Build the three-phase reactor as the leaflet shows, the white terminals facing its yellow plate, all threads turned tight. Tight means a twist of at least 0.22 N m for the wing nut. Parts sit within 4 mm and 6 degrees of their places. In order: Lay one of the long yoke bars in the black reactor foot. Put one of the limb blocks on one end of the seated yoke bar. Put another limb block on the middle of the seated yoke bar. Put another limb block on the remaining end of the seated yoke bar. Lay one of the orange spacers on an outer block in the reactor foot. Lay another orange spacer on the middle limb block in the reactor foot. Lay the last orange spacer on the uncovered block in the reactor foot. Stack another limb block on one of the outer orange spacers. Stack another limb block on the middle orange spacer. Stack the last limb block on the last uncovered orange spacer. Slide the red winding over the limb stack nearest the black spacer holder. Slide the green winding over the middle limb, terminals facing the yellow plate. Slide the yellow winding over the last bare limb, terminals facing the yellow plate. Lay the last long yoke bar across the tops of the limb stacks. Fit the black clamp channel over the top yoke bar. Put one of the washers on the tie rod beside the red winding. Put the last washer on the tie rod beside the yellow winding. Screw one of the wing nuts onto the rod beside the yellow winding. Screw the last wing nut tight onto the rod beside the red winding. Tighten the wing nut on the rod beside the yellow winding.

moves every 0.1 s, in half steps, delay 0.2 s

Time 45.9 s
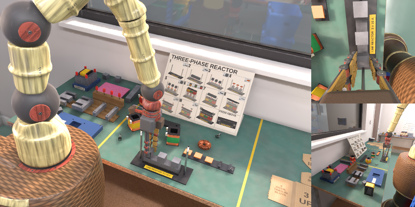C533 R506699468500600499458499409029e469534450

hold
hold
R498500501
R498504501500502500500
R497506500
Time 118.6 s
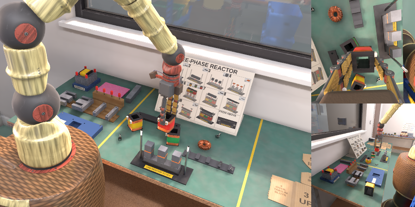C533 R524676489500600501446500416054e462531450

R527486392497488500500
R525488399497488500500
R520498428
R510512461499496498500
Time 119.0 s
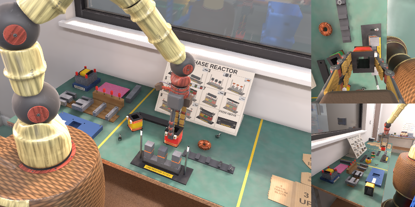C533 R530674467499600501455500411054e462529441

R503512488
hold
R499492498
R498492497
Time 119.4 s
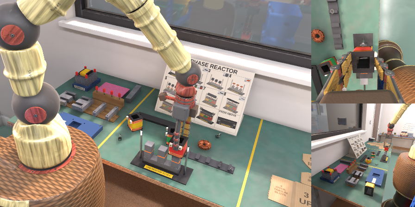C533 R533676456499600500458500409054e464530438

hold
hold
hold
hold
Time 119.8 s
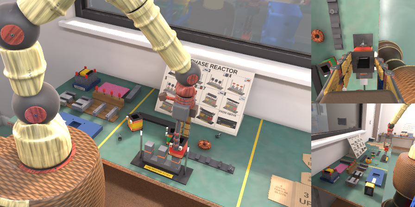C533 R533676456500600500458500409054e464530437

hold
R496494501
R494494502
hold
hold
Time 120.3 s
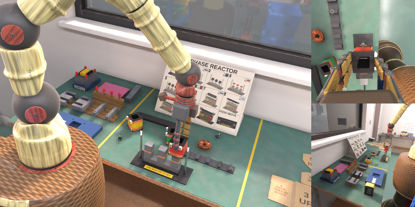C533 R533676457500600500458500409054e464530438

hold
R498498497
R498504497
R498506497
R499504498
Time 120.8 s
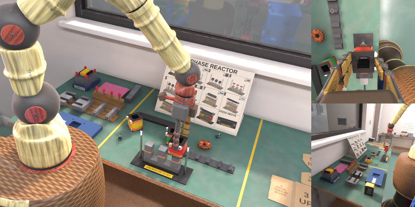C533 R532676457500600500458500409054e464530438

hold
hold
hold
hold
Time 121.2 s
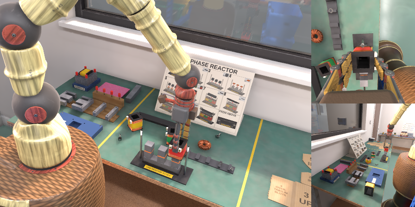C533 R533678456500600500458500409054e465531438

R497494500
R497498500
R497508500
R499520498
R499524498
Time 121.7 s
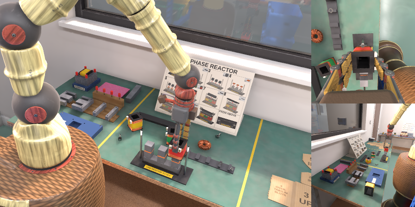C533 R532679456500600500458500409054e465531438

R499522498
R496512498
R496506498
R497504500
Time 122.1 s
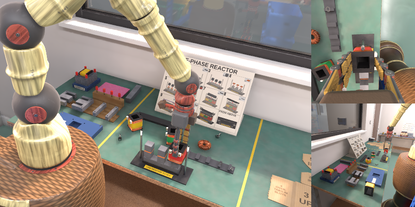C533 R533684456500600500458500409054e469534439

R497504500
hold
hold
hold
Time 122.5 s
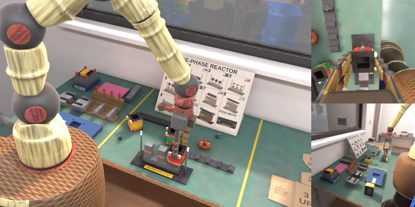C533 R533687456500600500458500409054e470535439

hold
R497504500
R497514500
R497522500
R497522500
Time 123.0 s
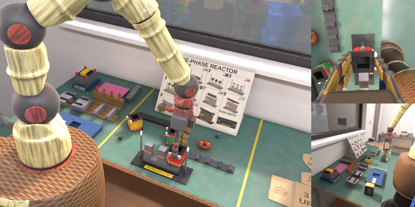C533 R533688456500600500458500409054e471535439

R496518498
R498510497
hold
hold
